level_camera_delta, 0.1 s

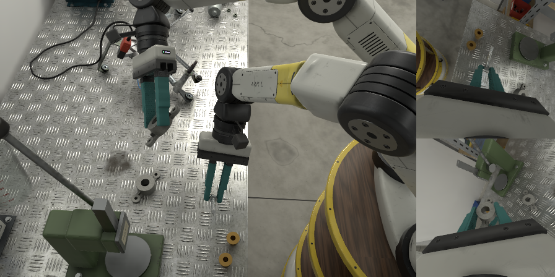R -115 599 493, 5 57 -82, -58 68 45, 46. L 0 774 417, -20 84 -51, -98 -18 8, 18. Camera 848, -1 80 60, 100 2 0

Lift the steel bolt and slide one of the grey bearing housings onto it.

R500500500500500500490 L496495489487512501482
